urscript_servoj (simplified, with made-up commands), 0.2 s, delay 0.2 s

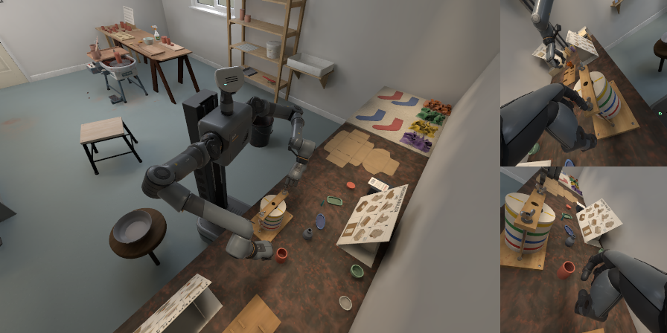R joints 37 110 -57 114 133 -34 -50, 472 -407 943, 0 2 -100, 71 70 1, 7, tips 17 30 108, 25 63 109, 6 44 75, -13 40 66. L joints 50 56 -53 126 86 -61 -18, 443 9 971, 1 -1 -100, 1 100 -1, 31, tips 17 -14 124, 26 -79 125, 6 -44 75, -13 -40 67. Torso joints 674. Base. Camera 567 -756 1859, -31 62 -72, 88 48 4
right: servoj([0.6389, 1.9208, -1.0020, 1.9900, 2.3151, -0.5997, -0.8668])
right: rq_move(236)
right: set_thumb([0.017, 0.030, 0.108])
right: set_index([0.025, 0.063, 0.109])
right: set_middle([0.006, 0.044, 0.075])
right: set_ring([-0.013, 0.040, 0.066])
left: servoj([0.8785, 0.9860, -0.9274, 2.2070, 1.4926, -1.0695, -0.3177])
left: rq_move(173)
left: set_thumb([0.017, -0.014, 0.124])
left: set_index([0.026, -0.079, 0.125])
left: set_middle([0.006, -0.044, 0.075])
left: set_ring([-0.013, -0.040, 0.067])
set_torso([0.674])
set_base([0.000, 0.000, 0.0000])

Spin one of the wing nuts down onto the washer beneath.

right: servoj([0.6388, 1.9172, -1.0022, 1.9854, 2.3149, -0.6017, -0.8681])
right: rq_move(235)
right: set_index([0.026, 0.063, 0.109])
left: servoj([0.8917, 0.9278, -0.9580, 2.1314, 1.4704, -1.0639, -0.3419])
left: rq_move(171)
left: set_index([0.026, -0.080, 0.125])
set_base([0.000, 0.000, -0.0002])
